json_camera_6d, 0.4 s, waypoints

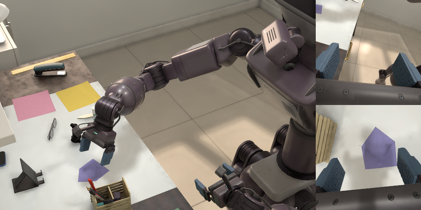R -217 171 1523, -29 91 28, -76 -40 51, 94. L 169 224 1363, -47 -37 80, 85 -43 30, 94. Camera 1198, -1 -77 -64
{"right": {"position": [-0.217, 0.171, 1.523], "rotation": [-0.583, 0.068, -0.809, -0.760, -0.399, 0.514], "gripper": 0.094}, "left": {"position": [0.169, 0.224, 1.363], "rotation": [-0.232, -0.823, -0.518, 0.853, -0.428, 0.298], "gripper": 0.094}}

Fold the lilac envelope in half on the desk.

{"right": {"position": [-0.217, 0.183, 1.533], "rotation": [-0.584, 0.067, -0.809, -0.760, -0.398, 0.515], "gripper": 0.094}, "left": {"position": [0.169, 0.239, 1.376], "rotation": [-0.208, -0.834, -0.510, 0.857, -0.407, 0.316], "gripper": 0.094}}
